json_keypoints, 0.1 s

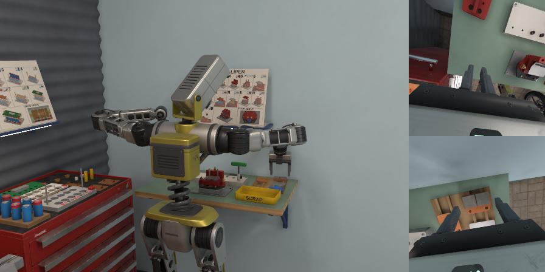R 595 -260 49, 25 4 -97, 12 -99 -1, 80. L 300 263 182, 14 1 -99, 4 -100 0, 17. Base. Camera -1371 -723 651, 89 41 -20, 41 -91 -1
{"right": {"points": [564.9, -263.8, 164.9, 589.3, -210.0, 49.2, 600.9, -309.1, 48.6]}, "left": {"points": [283.4, 261.9, 300.4, 301.2, 244.8, 181.5, 299.5, 281.4, 181.7]}, "base": [0.0, 0.0, 0.000]}

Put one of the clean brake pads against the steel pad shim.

{"right": {"points": [566.4, -262.6, 163.6, 592.1, -209.1, 47.9, 602.7, -308.3, 47.4]}, "left": {"points": [283.3, 261.9, 300.5, 301.0, 244.7, 181.6, 299.4, 281.3, 181.7]}, "base": [-0.1, 0.0, 0.000]}
